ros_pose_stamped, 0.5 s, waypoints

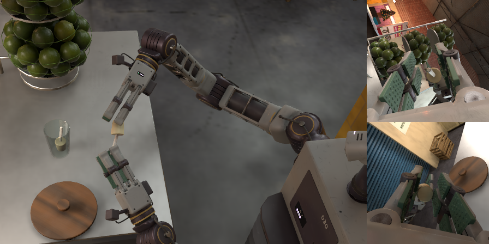R 615 -266 273, 58 73 -38, 7 -50 -86, 28. L 637 -171 227, 42 -79 45, -14 43 89, 36. Camera 683 498 1190, -20 -61 -77, -98 18 11
right_pose: {position: {x: 0.6154, y: -0.2660, z: 0.2726}, orientation: {x: -0.821, y: 0.120, z: -0.280, w: 0.483}}
right_gripper: {position: 0.0277}
left_pose: {position: {x: 0.6375, y: -0.1713, z: 0.2272}, orientation: {x: 0.505, y: 0.147, z: 0.172, w: 0.833}}
left_gripper: {position: 0.0356}

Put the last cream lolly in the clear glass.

right_pose: {position: {x: 0.6785, y: -0.3105, z: 0.2554}, orientation: {x: -0.912, y: 0.154, z: -0.238, w: 0.296}}
right_gripper: {position: 0.0167}
left_pose: {position: {x: 0.6192, y: -0.1408, z: 0.2247}, orientation: {x: 0.505, y: 0.146, z: 0.172, w: 0.833}}
